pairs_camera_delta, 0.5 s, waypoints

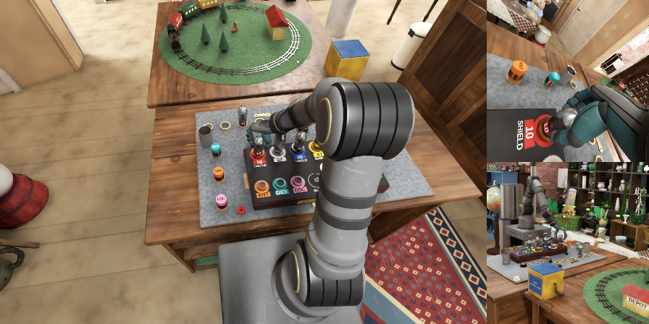R 48 -59 767, -3 57 82, -80 -50 32, 37, tips 12 13 104, 18 63 106, 3 63 105. Base. Head -9 56. Camera 725, 0 -56 -83

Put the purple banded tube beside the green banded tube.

position x=-4 y=-52 z=-52 grip=+10 thumb thumb_x=+0 thumb_y=-4 thumb_z=+0 index index_x=+0 index_y=+5 index_z=+0 middle middle_x=+0 middle_y=+6 middle_z=+0 | base forward=+0 left=+0 turn_left=+0.0
